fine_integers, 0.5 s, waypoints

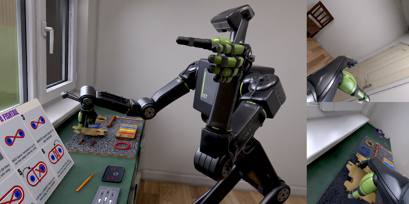R 589 -312 74, 16 0 -99, -33 -94 -6, 78, tips 15 1 126, 23 95 127, 6 94 125, -10 43 56, -22 41 51. L 456 422 517, 100 6 6, 5 -99 13, 96, tips 15 12 123, 21 -106 124, 4 -106 125, -13 -107 122, -28 -104 102. Base. Camera 690 810 515, -37 -90 -24, -93 35 10
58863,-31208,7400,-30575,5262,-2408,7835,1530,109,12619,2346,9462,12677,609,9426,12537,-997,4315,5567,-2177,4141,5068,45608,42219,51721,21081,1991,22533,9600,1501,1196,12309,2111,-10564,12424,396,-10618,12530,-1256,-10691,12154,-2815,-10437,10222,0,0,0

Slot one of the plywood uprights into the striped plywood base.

59327,-33955,9177,-28561,-572,-5747,6376,1620,3376,12585,2254,8084,12794,602,7445,12341,-1010,4342,5546,-2138,4141,5067,45575,42154,51754,21073,1984,22549,9600,1500,1195,12310,2112,-10562,12425,396,-10616,12531,-1257,-10692,12153,-2816,-10436,10223,-10,-24,-2
